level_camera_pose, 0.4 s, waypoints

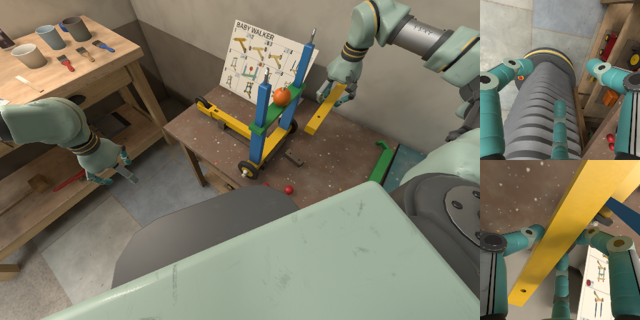R 307 428 500, 1 100 1, -80 0 60, 34, tips 0 -30 146, 18 14 144, -18 14 145. L -360 499 249, 0 100 0, -3 0 100, 70, tips 0 43 147, 37 -21 146, -36 -21 147. Base. Camera 648, 0 86 51, 100 0 0
R577607375501600501420500560034t500500500i500500500m500500500 L410625312500600500497500600070t500500500i500500500m500500500 B500500500

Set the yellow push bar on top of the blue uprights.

R557572362503600501420502560020t500510497i496495498m504495498
